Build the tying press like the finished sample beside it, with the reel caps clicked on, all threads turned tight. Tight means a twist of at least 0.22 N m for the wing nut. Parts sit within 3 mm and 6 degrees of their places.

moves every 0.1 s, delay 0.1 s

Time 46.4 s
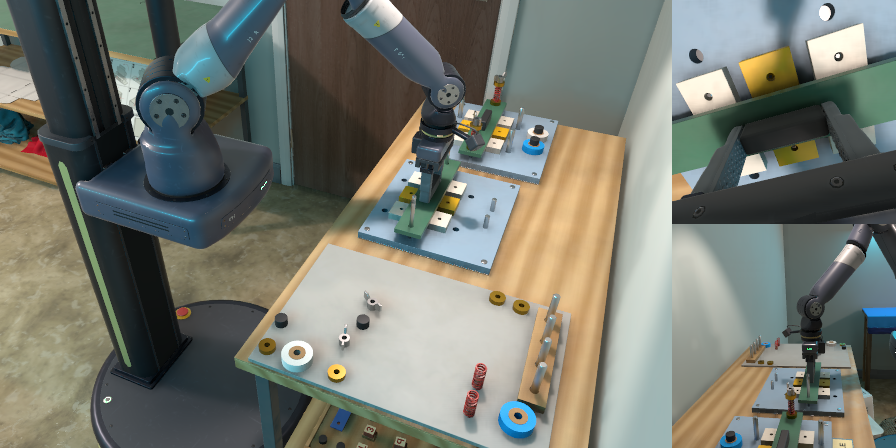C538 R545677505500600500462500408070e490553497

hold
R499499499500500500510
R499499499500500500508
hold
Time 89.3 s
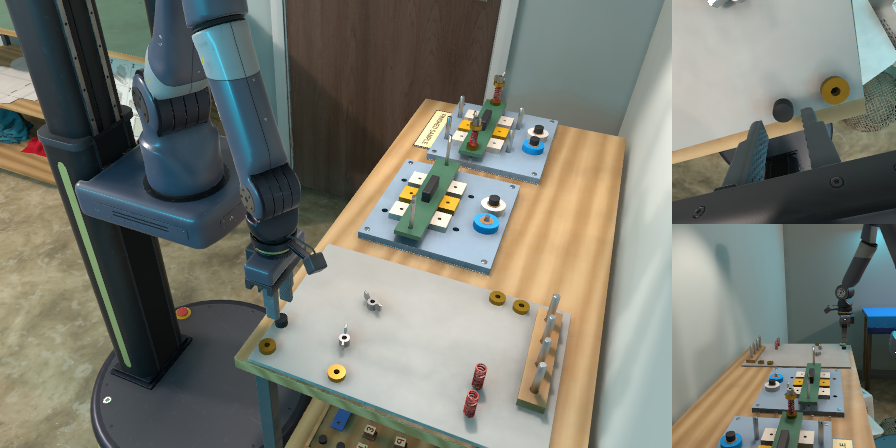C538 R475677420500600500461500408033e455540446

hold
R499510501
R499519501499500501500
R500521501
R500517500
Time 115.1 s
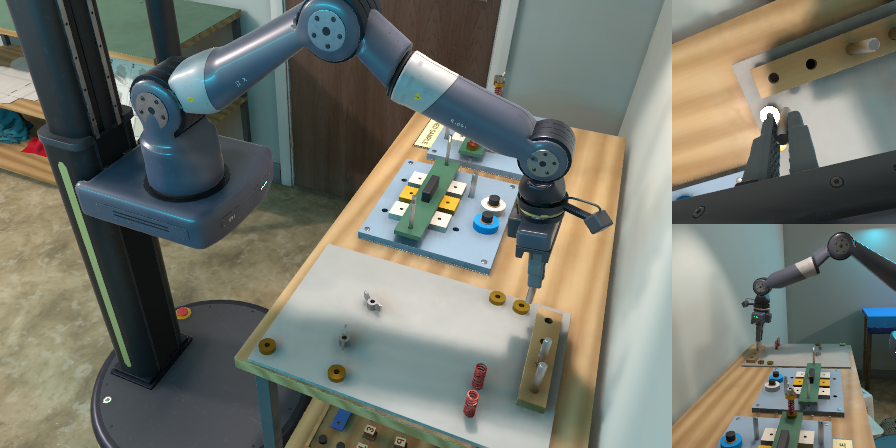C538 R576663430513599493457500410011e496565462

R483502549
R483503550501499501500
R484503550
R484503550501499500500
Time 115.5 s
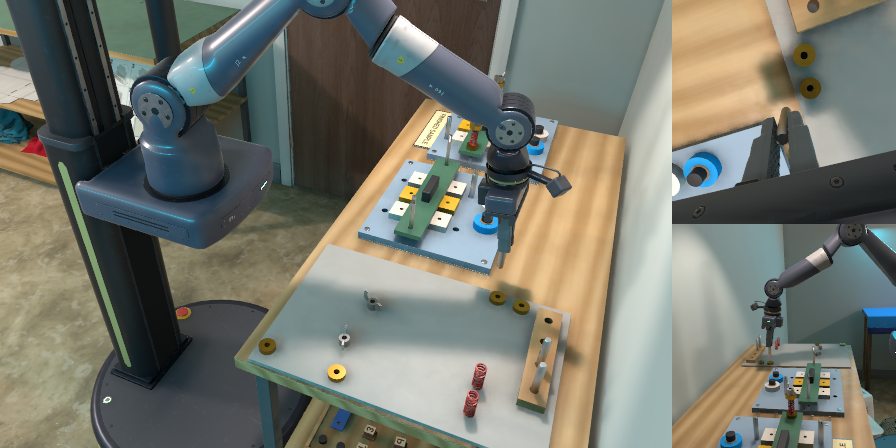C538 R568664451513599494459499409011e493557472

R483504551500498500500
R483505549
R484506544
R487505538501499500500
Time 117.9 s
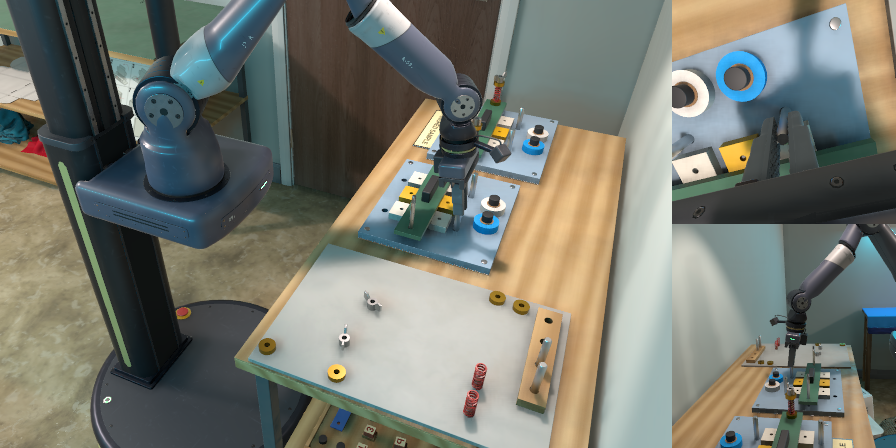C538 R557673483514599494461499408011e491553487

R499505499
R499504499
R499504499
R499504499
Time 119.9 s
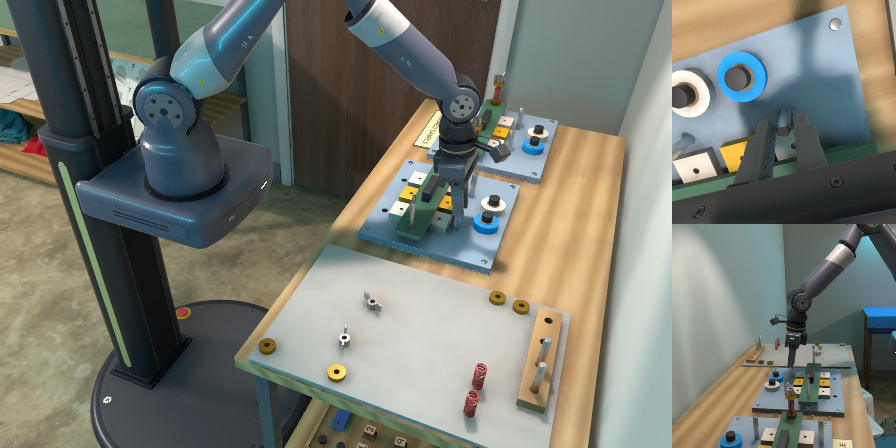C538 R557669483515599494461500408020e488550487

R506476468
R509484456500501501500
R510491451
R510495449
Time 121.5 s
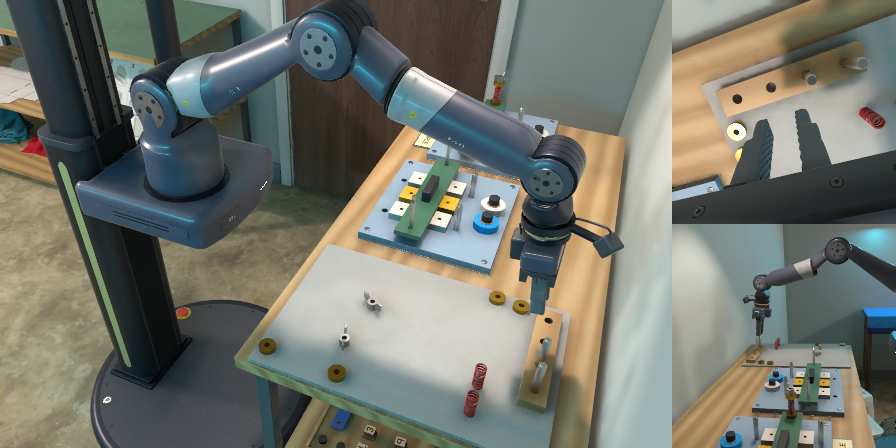C538 R576662405512599494459500409024e498580446

R504505483
R501503492
hold
hold
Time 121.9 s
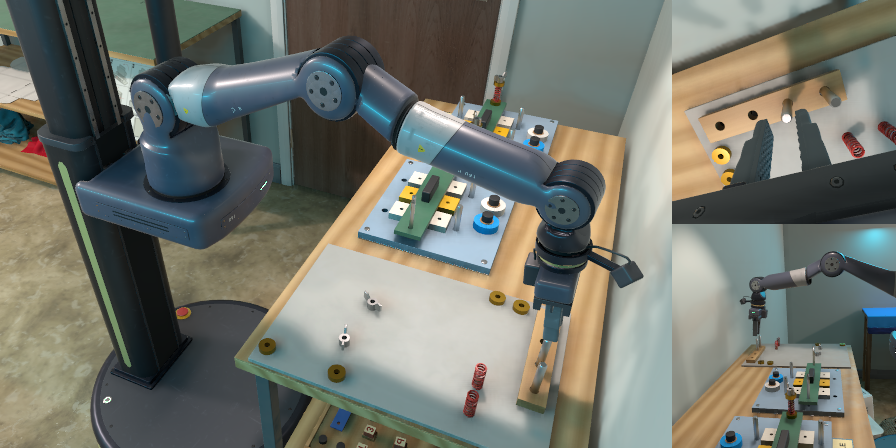C538 R578664398512599494458500409024e499586444

hold
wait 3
R500499501
hold
hold
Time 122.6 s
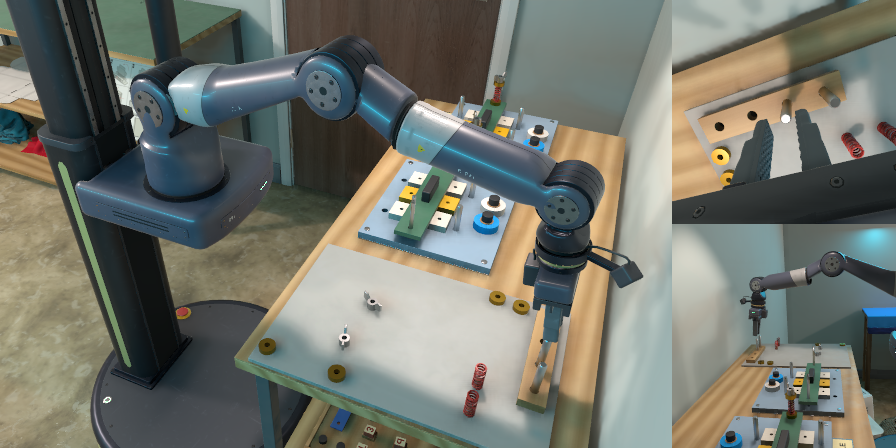C538 R578664399512599494458500409024e499586444

hold
R499506500
R499514499
R499520499
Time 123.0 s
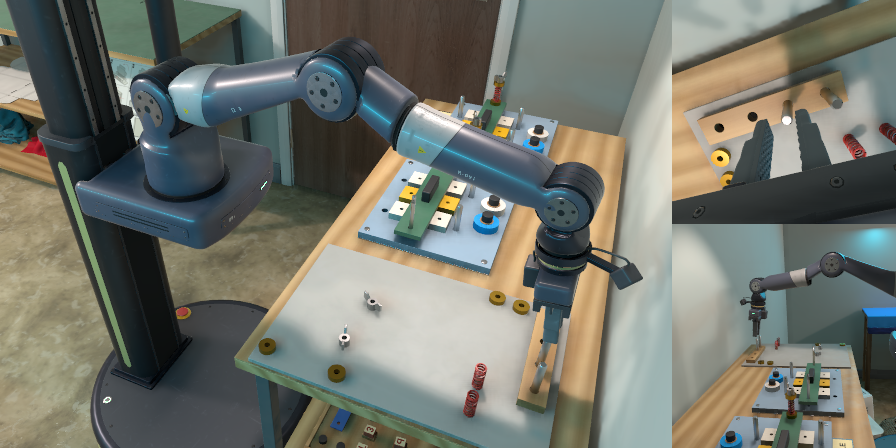C538 R578667399512599494458500409024e499587443

R499521500
R499518500499501499500
R499514501
R499507501500500500500
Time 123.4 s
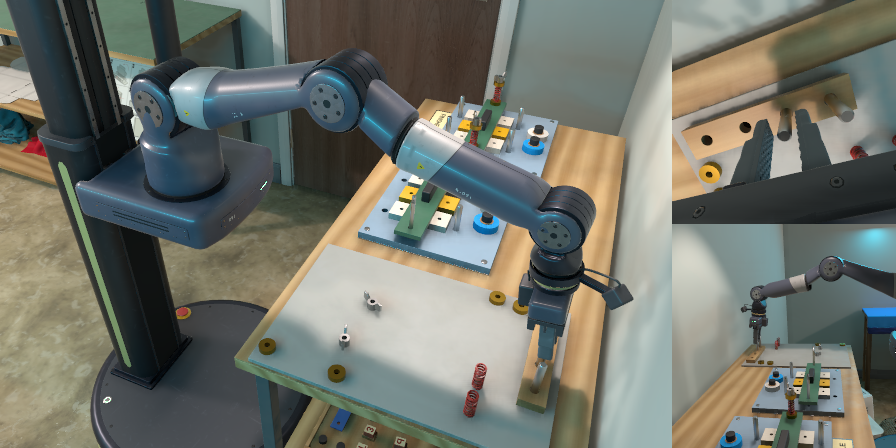C538 R578675399513599493457500410024e500590443

R499501500
hold
R499499500500500500476
hold
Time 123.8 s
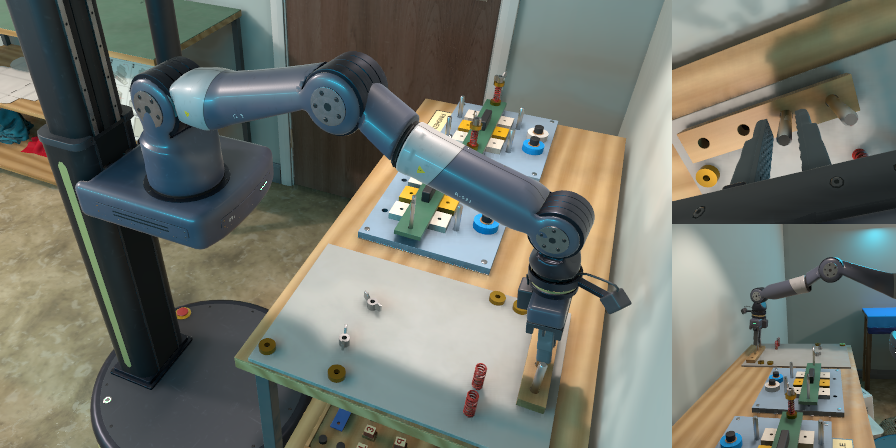C538 R578675398512599494457500410023e500591443

hold
hold
hold
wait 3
R499495500
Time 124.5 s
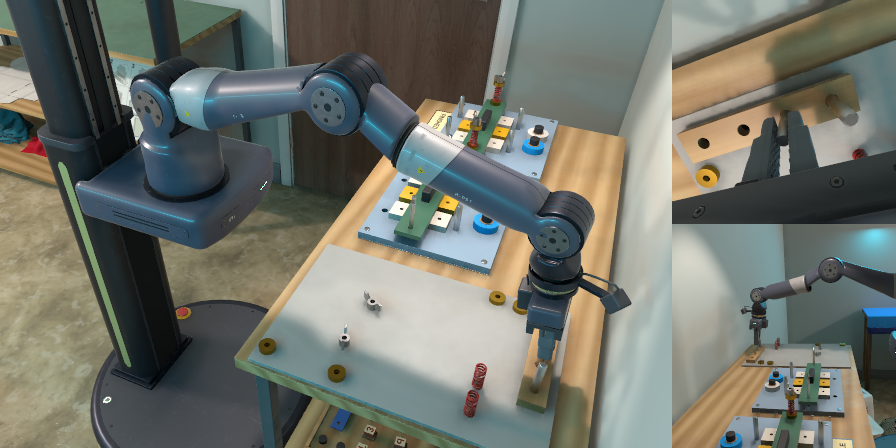C538 R578675398512599494457500410011e501591443

R499490500
R499483500
R498478503
R493475517
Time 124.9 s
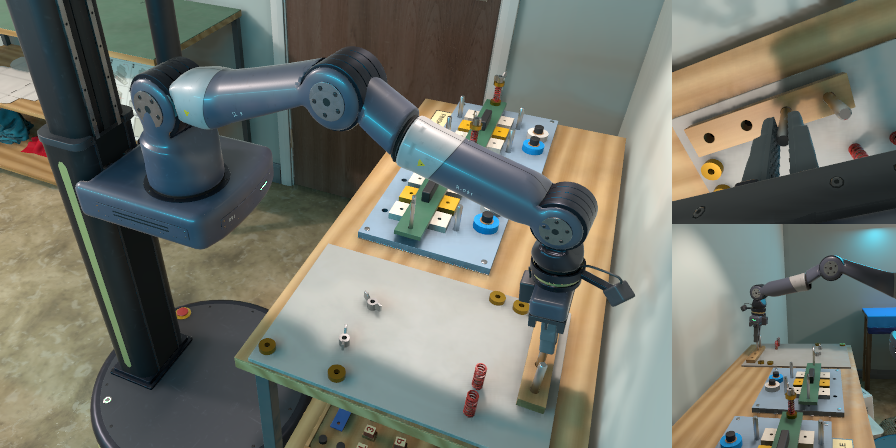C538 R578669399512599494457500410011e500588444

R489475533
R485478545
R483483550500499500500
R483487550
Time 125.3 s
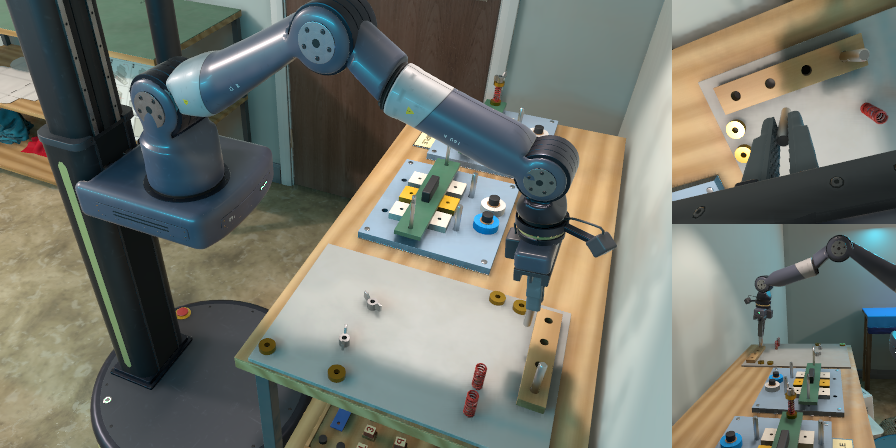C538 R572660416513599493458499409011e494567454

R483489550
R483491551
R483491551
R483492551501499500500
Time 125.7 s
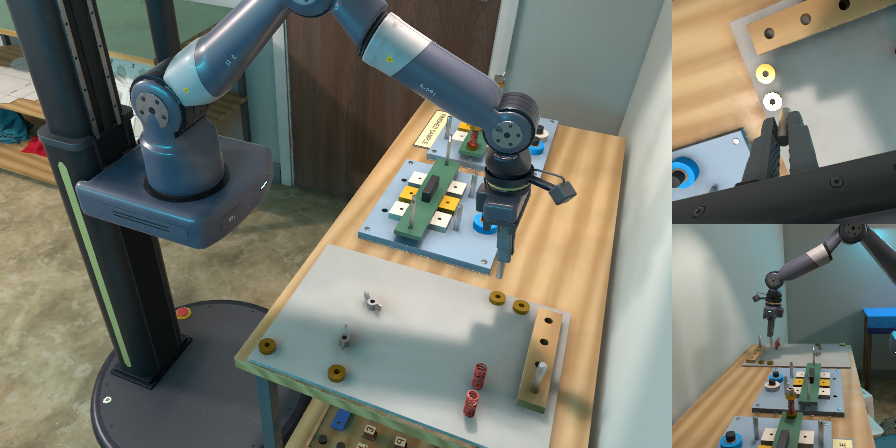C538 R564656438513599493458499409011e488554465

R483492551
R482492552
R483492550500499501500
R482493551
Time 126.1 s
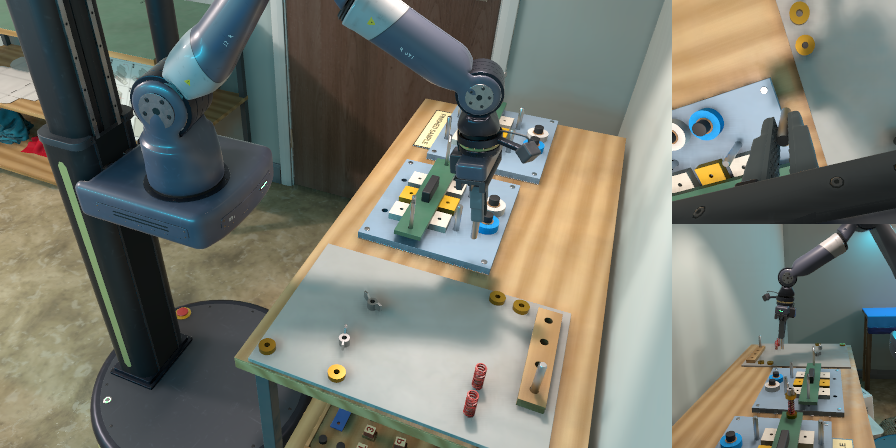C538 R557653460513599494459499409011e481545476

R483493550
R483494552
R483495551
R482496552501499500500
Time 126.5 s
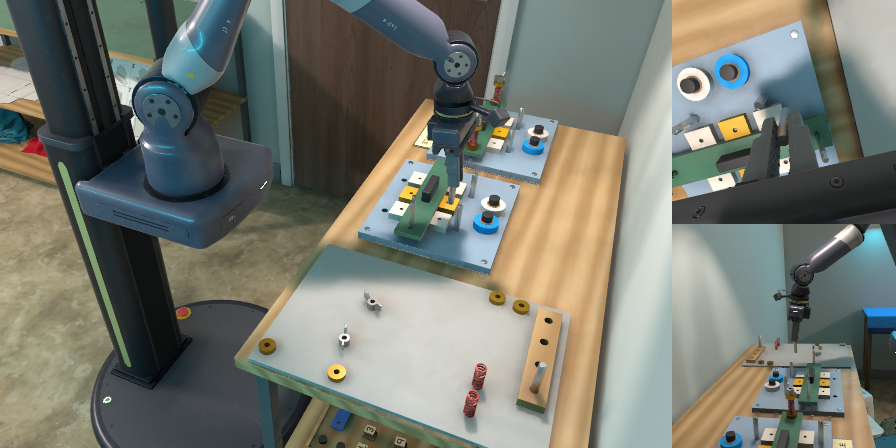C538 R549651482512599493460499409011e475540486

R482497552
R483500551
R483504550
R484507547500499500500
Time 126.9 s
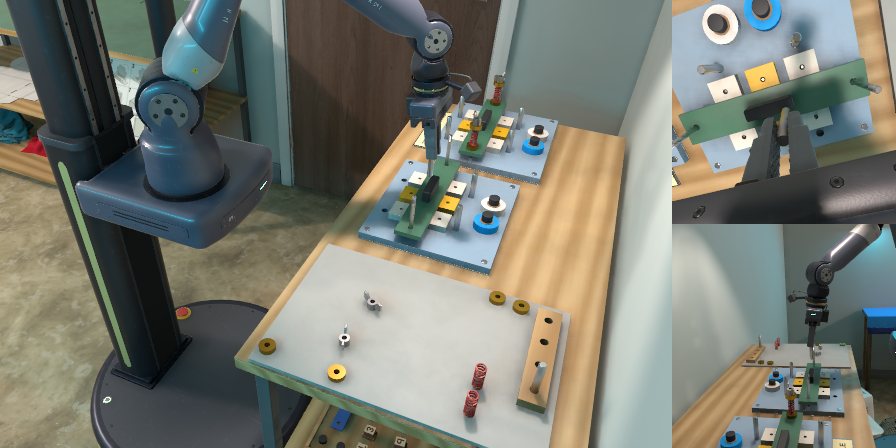C538 R541652504513599494460499408011e471537496

R486510543
R487514538
R489519533
R491525526
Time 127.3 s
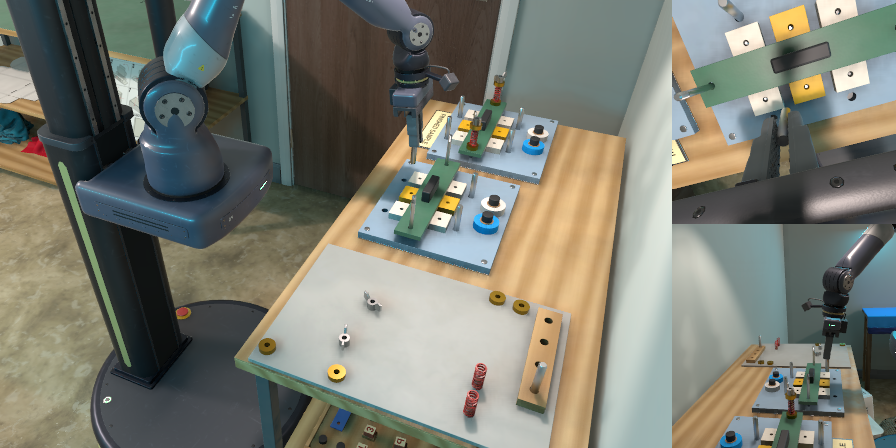C538 R536658521513599494461499408011e472539504

R493529519
R495527511
R498520504
R499510500
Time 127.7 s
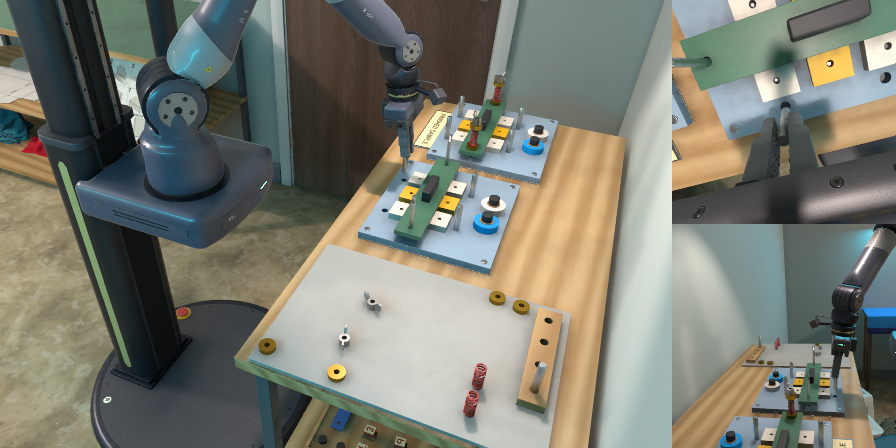C538 R534669526513599494461499408011e477544509

hold
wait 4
R500499499
hold
hold
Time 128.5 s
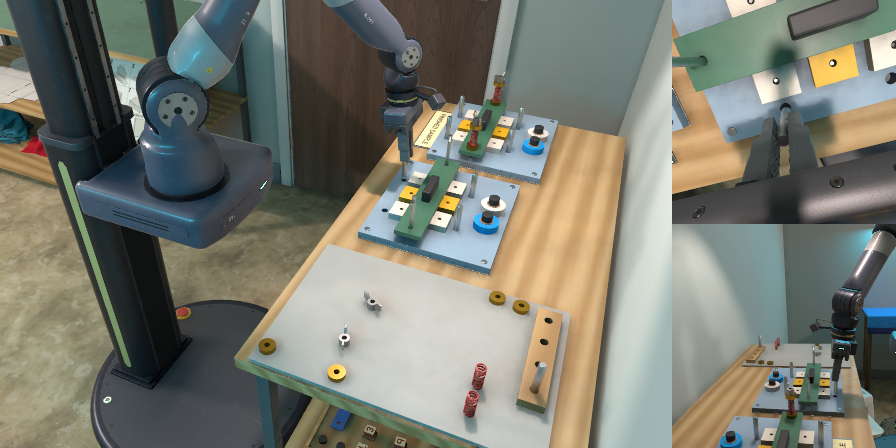C538 R534670526513599494461499408011e478545509

R499499499
hold
R499500499
R499502499
R500504499
R500505500
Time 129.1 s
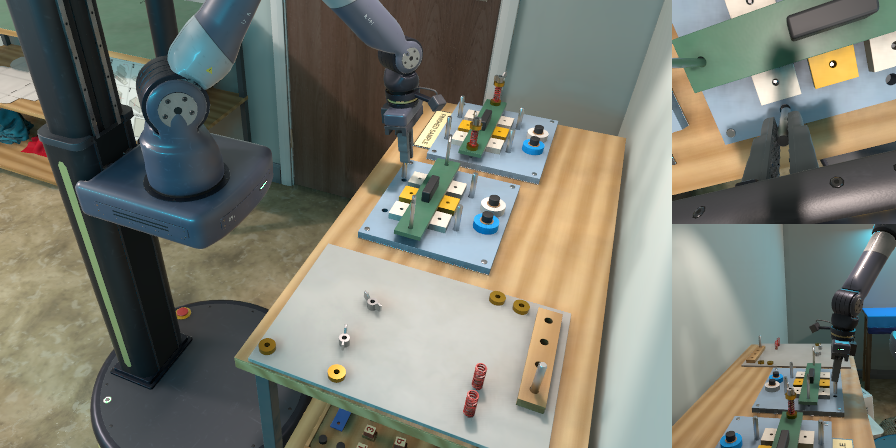C538 R534671526513599494461499408011e478545510

R499505500
R499504499
R499505499
R499505499
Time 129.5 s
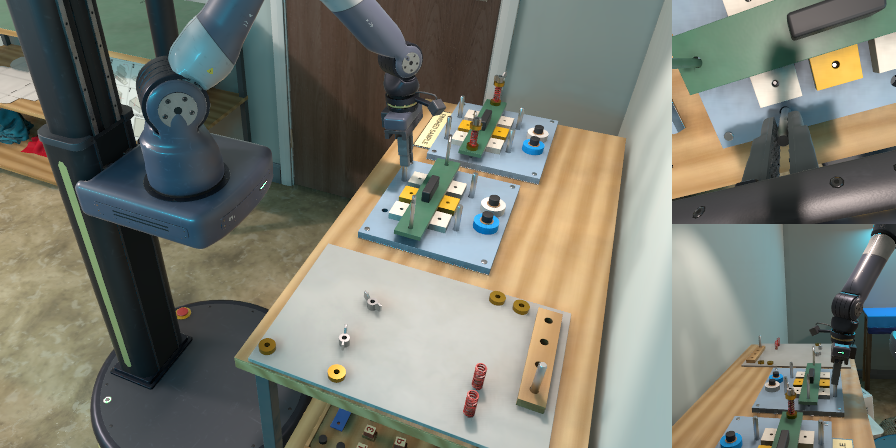C538 R534673526513599494461500408011e480547510

R499505499
R499505499
R499505499
R499503499
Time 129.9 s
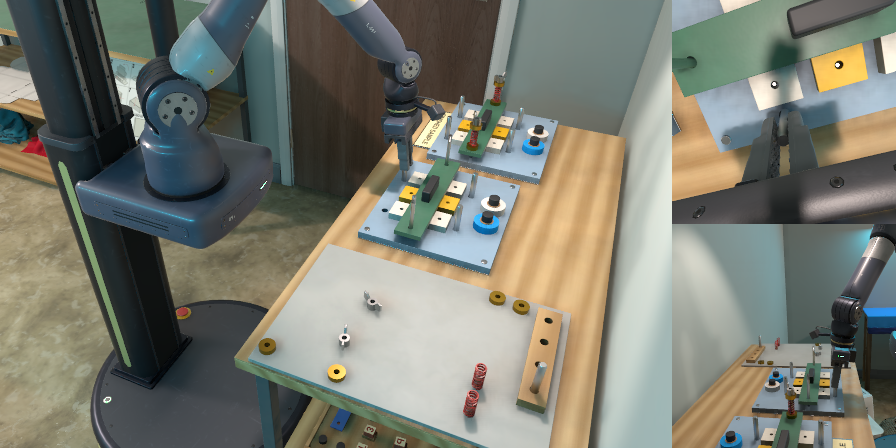C538 R534676526513599494461500408011e481548511

R499501499
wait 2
R499501499500500500510
R499501499500500500509
hold
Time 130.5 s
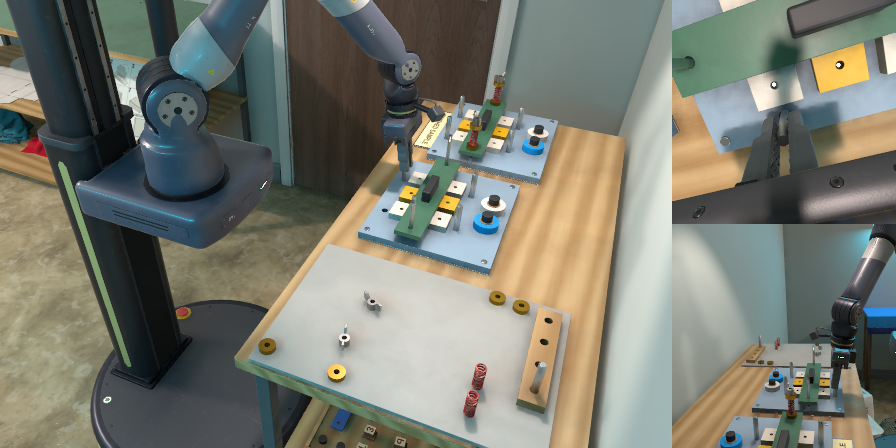C538 R534676526513599494461500408015e481548511

hold
hold
hold
R499492500
R499484500
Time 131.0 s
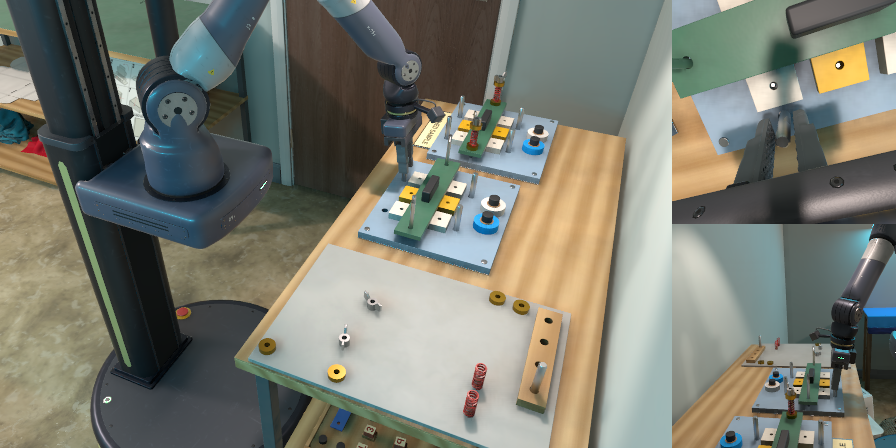C538 R534676526513599494461500408020e481548511

R499475499
R500469496
R504471482
R508478466
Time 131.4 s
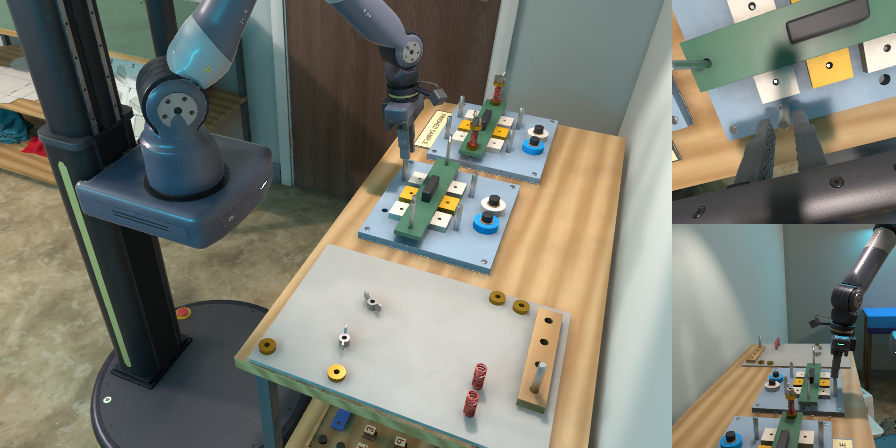C538 R535664523513599494461500408020e475542506

R511486455499500499500
R512492451
R513495448
R513496448500500499500
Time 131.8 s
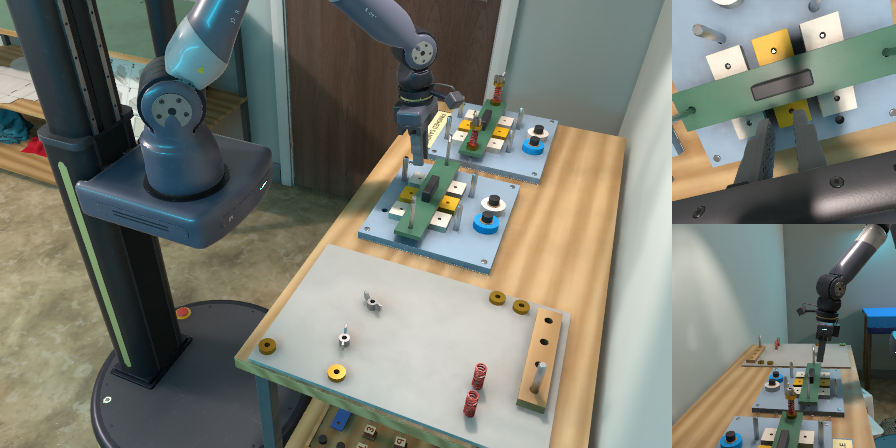C538 R541660503514599494461500408020e475540496

R512497448
R512498448
R513499448499501499500
R512499449
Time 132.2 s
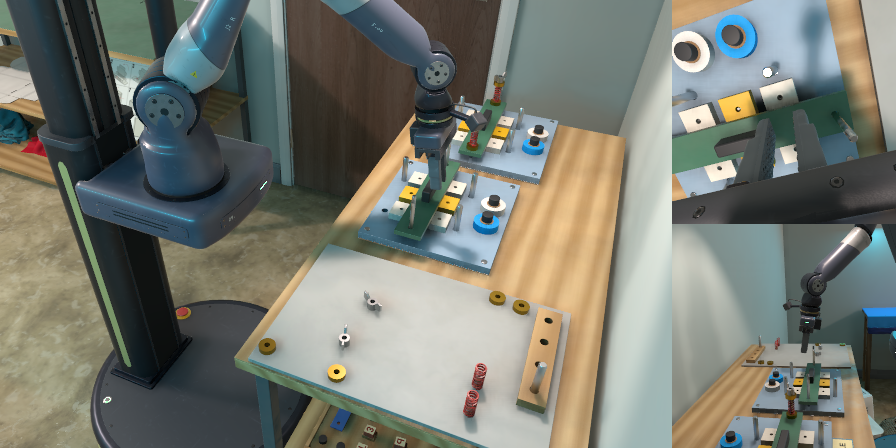C538 R547659481515599494461500408020e478541486

R512499448499500499500
R513499448499500499500
R513500449
R512500448499500499504
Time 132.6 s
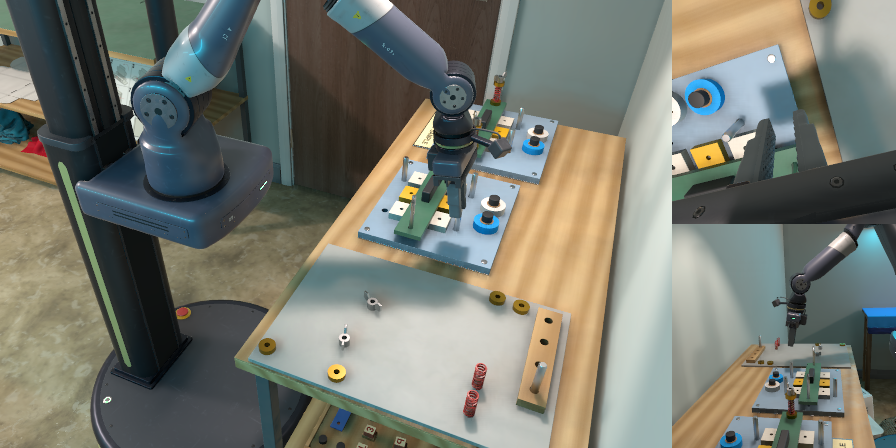C538 R553659459516599493461500408020e482545475

R512500449
R512500449499501499500
R513500449
R512500449
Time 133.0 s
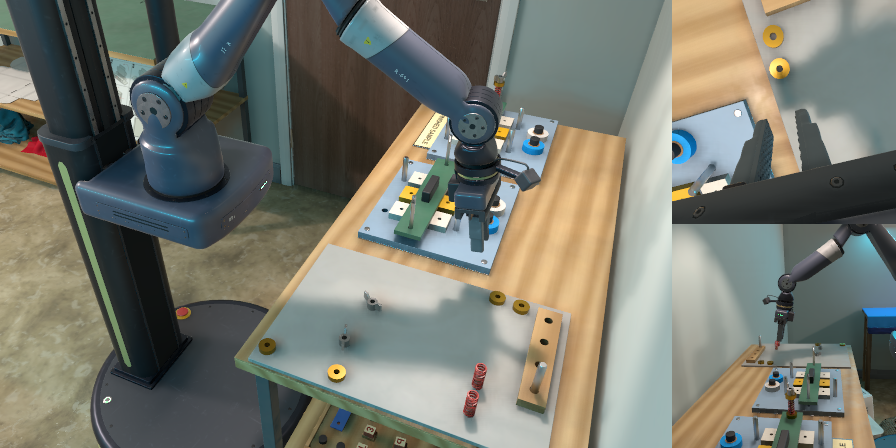C538 R560660437516598492460500408024e486551465

R512500448500500499500
R512500448499500498500
R512501449
R512501450
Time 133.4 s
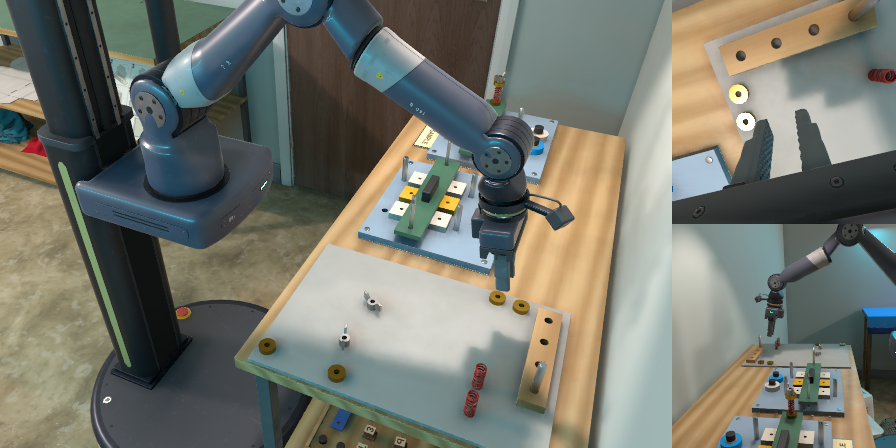C538 R566660415518598492460500408024e489561454

R511501453
R511501457
R510502461500500499500
R509503464
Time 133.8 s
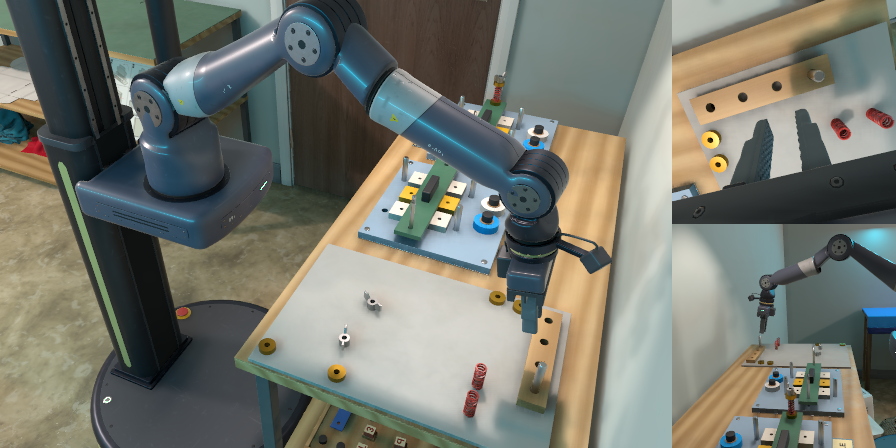C538 R571661396518598492460500408024e493575443

R506504472499501499500
R504505481
R502502491499500499500
hold
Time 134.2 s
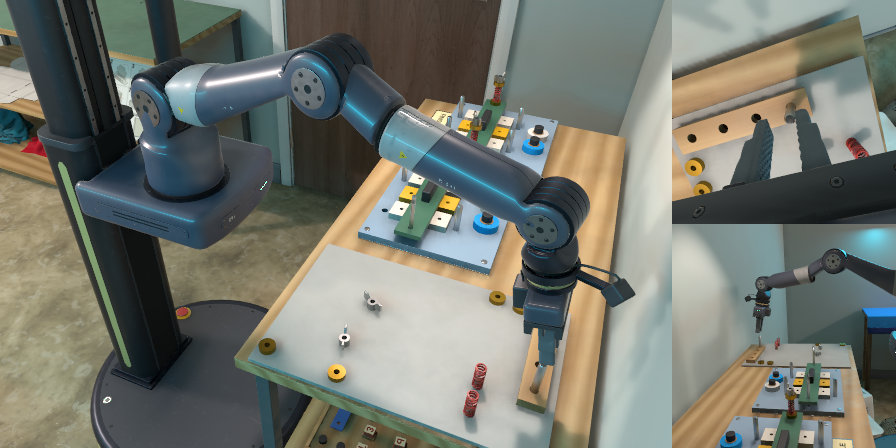C538 R574663387519598492460500409024e495584439

hold
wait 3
R499499501
hold
R499499501
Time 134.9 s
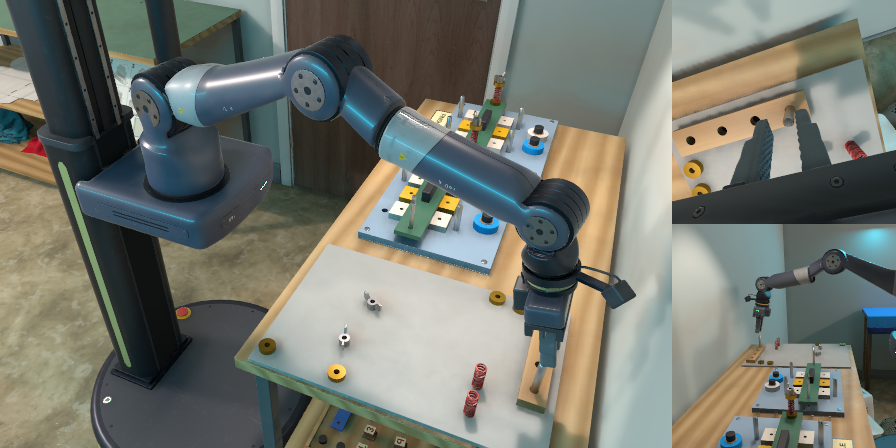C538 R574663387519598491460500408024e495584439

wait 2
R498506500
R497514500500501500500
R497520500
R498521500
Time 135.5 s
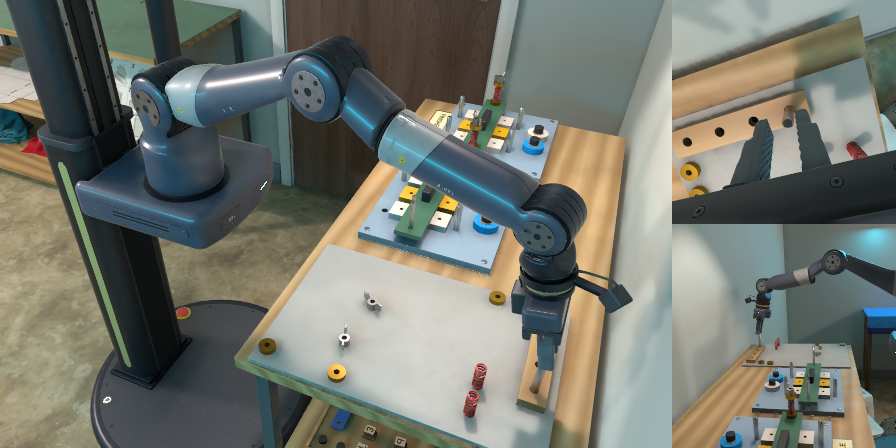C538 R573667387519598491459500409024e495585438

R499518500
R499514500
R499507500
hold
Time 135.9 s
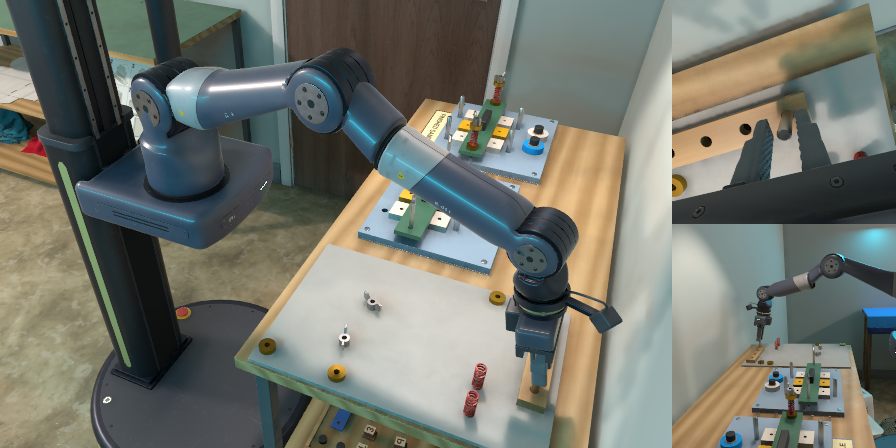C538 R573675387519598491459500409024e496588438

hold
R500499500500500500476
hold
R499499501
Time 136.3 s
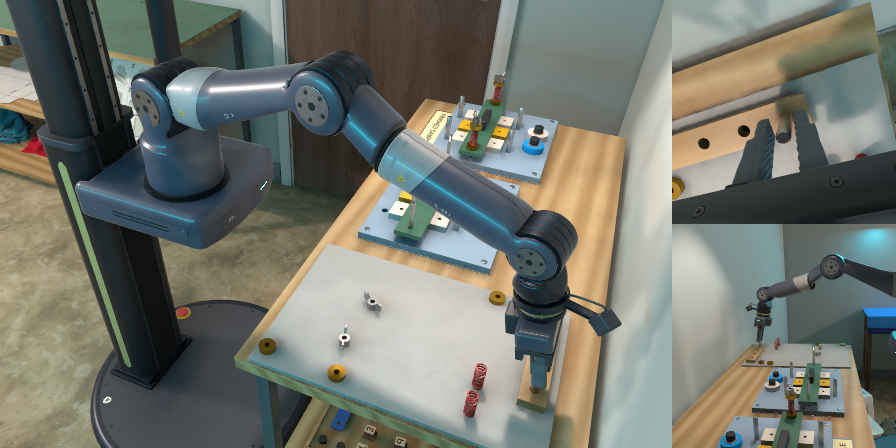C538 R573675387519598491459500409012e496589438

hold
hold
hold
R499495500
R499490500
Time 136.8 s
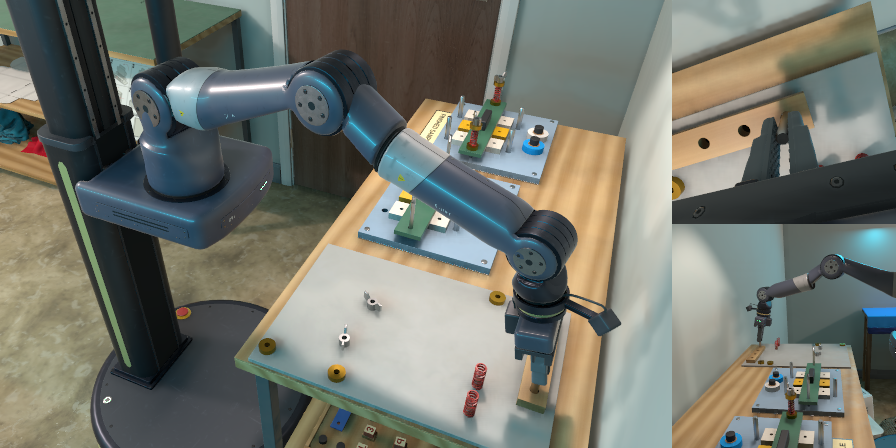C538 R573675387519598491459500409011e496588438

R499483500
R498477503
R493472515
R487470530
